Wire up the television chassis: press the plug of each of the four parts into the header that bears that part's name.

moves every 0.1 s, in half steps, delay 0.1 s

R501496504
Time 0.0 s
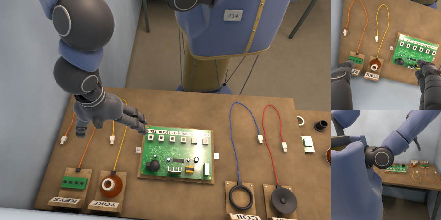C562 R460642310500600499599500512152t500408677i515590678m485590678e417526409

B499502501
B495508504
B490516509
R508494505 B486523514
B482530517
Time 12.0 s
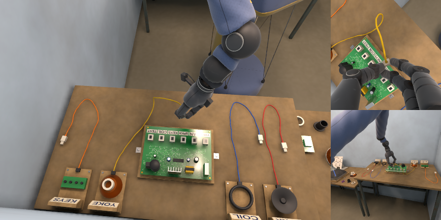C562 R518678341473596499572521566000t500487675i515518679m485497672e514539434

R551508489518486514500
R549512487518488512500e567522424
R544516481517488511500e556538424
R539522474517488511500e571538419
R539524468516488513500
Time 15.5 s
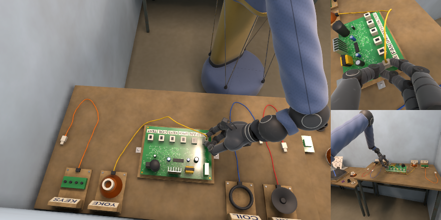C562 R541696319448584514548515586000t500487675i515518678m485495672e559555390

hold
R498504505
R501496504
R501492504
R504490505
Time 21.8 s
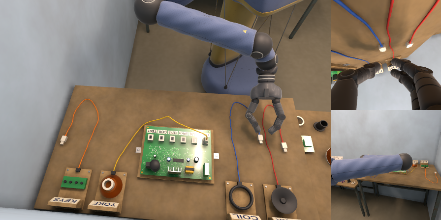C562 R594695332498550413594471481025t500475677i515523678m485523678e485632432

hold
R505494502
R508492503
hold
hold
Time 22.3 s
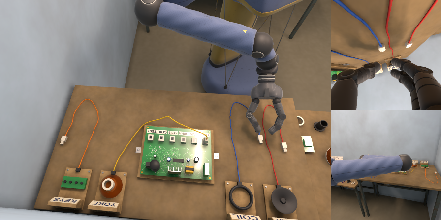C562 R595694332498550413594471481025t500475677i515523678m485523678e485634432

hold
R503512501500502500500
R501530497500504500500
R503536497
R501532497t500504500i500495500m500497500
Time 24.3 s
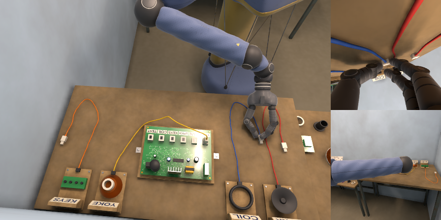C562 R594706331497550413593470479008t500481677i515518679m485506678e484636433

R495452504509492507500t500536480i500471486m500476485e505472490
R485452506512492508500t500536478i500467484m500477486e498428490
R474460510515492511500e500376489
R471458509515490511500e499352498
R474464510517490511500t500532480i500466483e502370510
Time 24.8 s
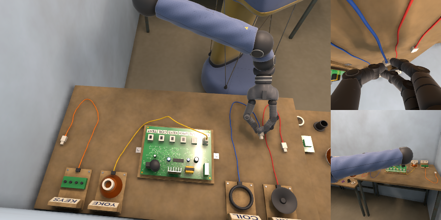C562 R591696332499557418596478484000t500488674i515519679m485495673e484621431

R459454512520486512500e498352529
R446452517521484515500e500336545
R441456519524484517500
R437454520526482518500
R431450521529478519500
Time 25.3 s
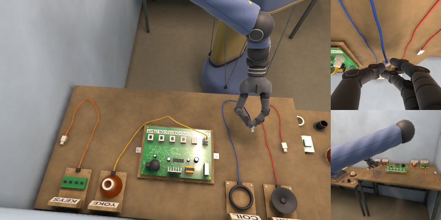C562 R578686336501572431600494495000t500488674i515519679m485495673e485585438

R418446521532476522500
R409446520535474523500
R410454516535474523500e522422539
R413464508533476524500e533426517
R412472504533476524500e544428498
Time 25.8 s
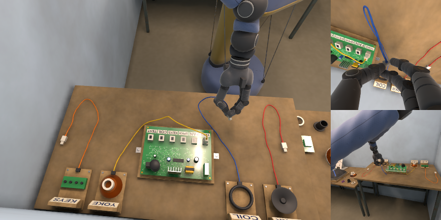C562 R555675342498589455597512520000t500488674i515519679m485495673e489556454

R407480498533476524500e548440481
R402484495533474524500e550452468
R396488493533474524500e557460454
R396490493534474526500
R404492490534474526500
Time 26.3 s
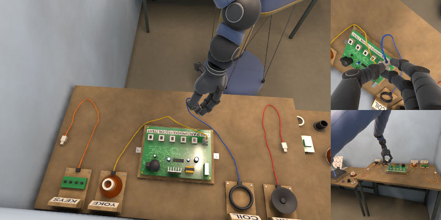C562 R527671342486597483585521548000t500488674i515519679m485495673e502540450

R409492486531476524500
R423498474528478523500e560508412
R438502462526480522500e547536405
R452506454522482519500e539550407
R464506456519484516500e546544413
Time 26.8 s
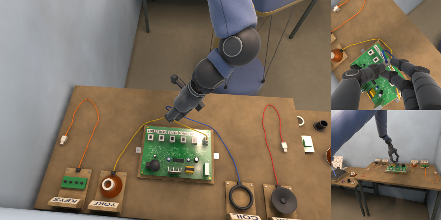C562 R506671335468595505568519571000t500488674i515519679m485495673e519537430

R471504458517486515500
R475506458517486515500
R476514460516486513500t500532481i500465482
R477522462514488514500e558550424
R483538479508490510500e539548440
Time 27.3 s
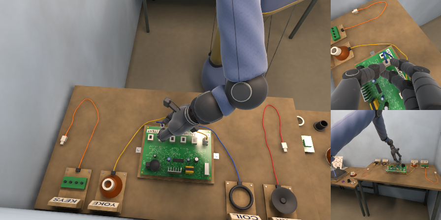C562 R497674322455588516556514582000t500488674i515519679m485495673e535545409

R492556501504494505500e519542460
R499554513
R501544514
R502526510
R502508506500500500500
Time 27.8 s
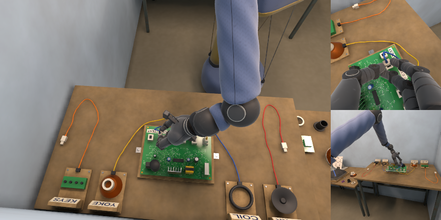C562 R495688322452586517552512584000t500488674i515519679m485495673e539553401

hold
hold
hold
hold
R499496503
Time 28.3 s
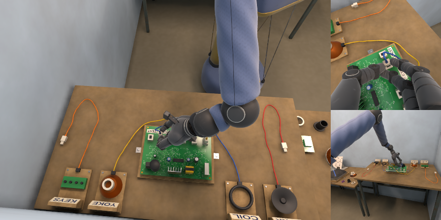C562 R496688322452586518552512584000t500488674i515519679m485495673e538554401

R497498503
hold
R500496504
hold
hold
R505502502503500503500
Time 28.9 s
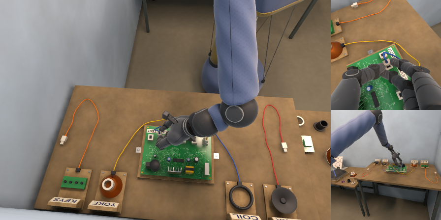C562 R495689322452586518552512584000t500488674i515519679m485495673e538554401

R507508502507502506500
R507510502
R505510502503500503500
R501508504
R501506504
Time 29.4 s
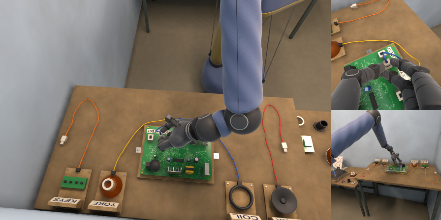C562 R496691322449583521553511584000t500488674i515519679m485495673e543557397

R501508504
R501510504
R499514503
R497516503
R496514506
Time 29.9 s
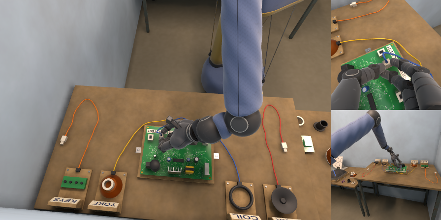C562 R496694322449583521552511584000t500488674i515519679m485495673e543559395

R494518507
R492520507
R491520505t500532480i500466484
hold
hold
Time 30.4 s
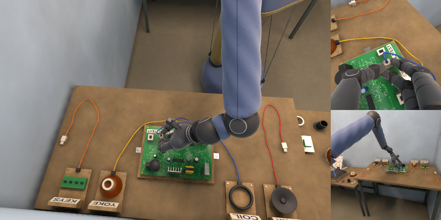C562 R496696322449583521552511584000t500489673i515519678m485496673e543560394

R496504506
R500494504
R500490504
R501488504
hold
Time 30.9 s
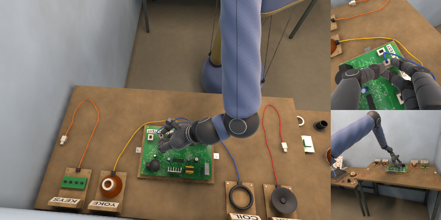C562 R496696322449583522553510584000t500489673i515519679m485496673e543559395

hold
R501494504
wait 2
R501494504
Rt500520490i500478491m500489494
R501492504t500504499i500496499m500498499
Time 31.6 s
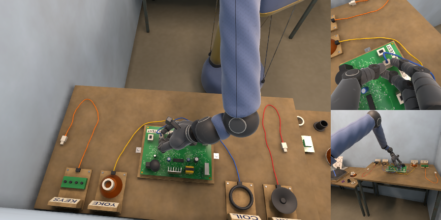C562 R496695322449583521553511584000t500489674i515519679m485496673e543559396

R501490502t500499500i500501500m500501500
Rt500497499i500502500m500503500
Rt500496499i500503499m500504500
Rt500493500i500505499m500511501
Rt500492502i500505499m500521504
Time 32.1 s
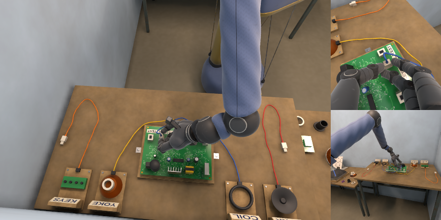C562 R496695322449583521552511584002t500485674i515523680m485498673e543558396

Ri500501499m500520504
Rt500496502i500497499m500516503
R501496504m500508502
hold
hold
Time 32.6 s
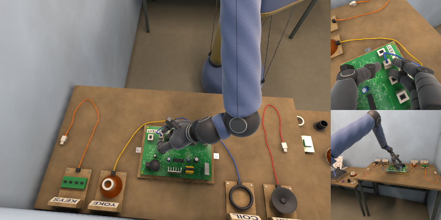C562 R496695322449583521552511584023t500477676i515524678m485521677e543559396

R507488502
R518468497m500502500
R527446492498502501500m500501500
R528430489495504498500
R515426494490510495500t500499500m500501500
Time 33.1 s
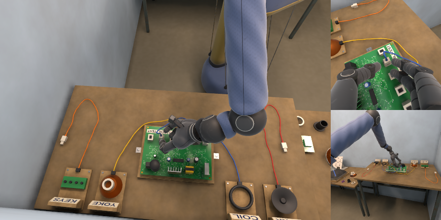C562 R499689321449583521553511584024t500476676i515523678m485522678e545555396

R487426501480516493500
R462434506473522491500e436476555
R442448510470526488500e437474559
R431462510468528489500e446472560
R423478511465528488500e449476561
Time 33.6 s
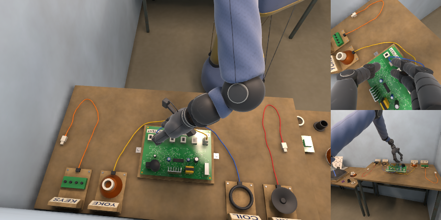C562 R494672320458590511567522571025t500475676i515523678m485523678e533545411

R417488513465528488500e449480563
R411488513463528489500e450484560
R411490513463530489500e454486559
R413494514463530487500e456492553
R413496513463528487500e459496550
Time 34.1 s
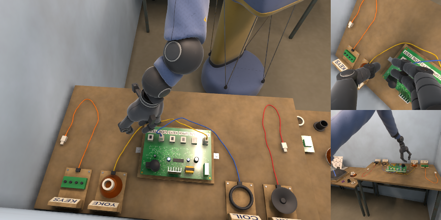C562 R471669323469595491586532540025t500475676i515523678m485523678e521536430

R411500513463528489500e461504543
R413506514463528489500e461510537
R415512514463528489500e453522538
R417514513463528489500e445532536
R413516513463530487500e432546546
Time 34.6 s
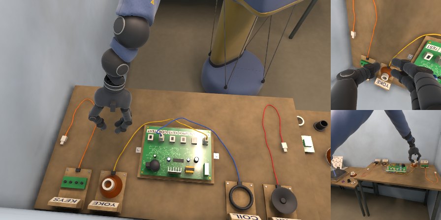C562 R449670325475592469595529508025t500475676i515523678m485523678e511535443

R414514512461530489500e420558555
R414518512461530489500e419568555
R416518511463528489500e425572549
R418520510463528489500e432574541
R423524511464528490500
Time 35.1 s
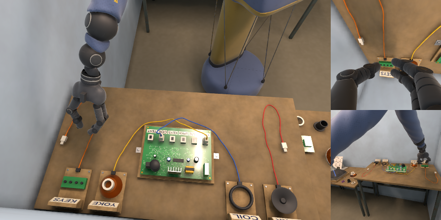C562 R423675328473579445595512470025t500475676i515523678m485523678e493547459

R426530509466528490500
R430534508468526489500
R435538508469526491500
R436540508469526493500
R441540508471524492500
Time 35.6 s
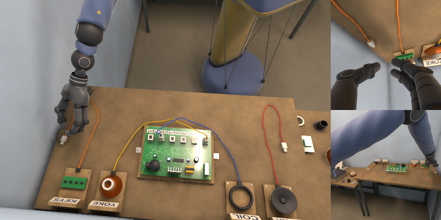C562 R403684330465563431584489447025t500475676i515523678m485523678e480565468

R449538507474520493500
R459528505481516495500
R474520504486512497500
R486506503
R499500503498502501500
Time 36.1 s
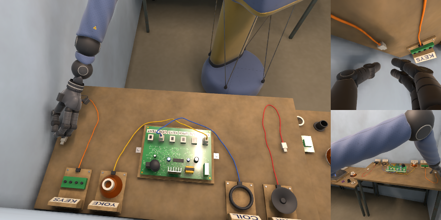C562 R390693331457551426574472438025t500475676i515523678m485523678e474579469

hold
hold
R502512499500498500500
R501530497500496500500
R499538496500496500500
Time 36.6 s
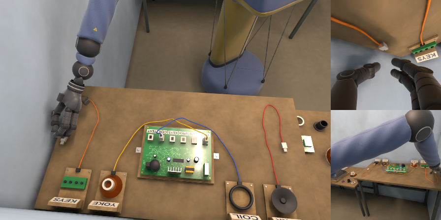C562 R389694332456550425573471438025t500475676i515523678m485523678e474581468

R499536498t500503500i500496500m500496500
R503528501t500504500m500495500
R503518501t500504500i500495500
R503510501t500504500i500495500m500495500
R501506502t500504500i500495500m500495500
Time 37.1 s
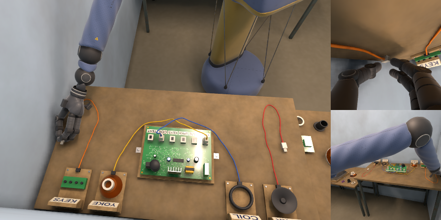C562 R389704331458550424574471439018t500479676i515519678m485519678e473587464

Rt500499500i500501500m500495500
R501500504i500501500m500495500
R503500503m500495500
Rm500495500
R503498501m500495500
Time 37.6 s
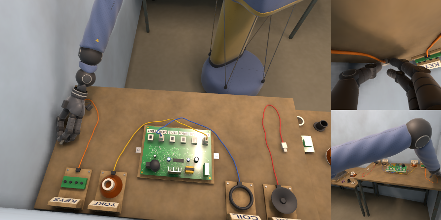C562 R389706331458550424574471439014t500479676i515519678m485513678e473588464

Ri500499500m500499500
R501498502t500514495i500488496m500490496
Rt500528486i500476490m500480489
Rt500537479i500468484m500472484
R501496502t500530482i500467483m500480487
